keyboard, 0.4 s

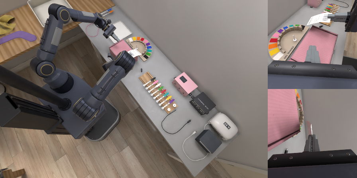R -29 902 625, 71 24 66, 17 -97 17, 0. L -132 904 774, 69 58 -44, -53 0 -85, 0. Base. Camera 1063, 0 94 34, 100 0 0

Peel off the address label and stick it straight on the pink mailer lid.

R> a76 f7 w45 i1 e5 l1 L> a1 f6 w36 e1 z4
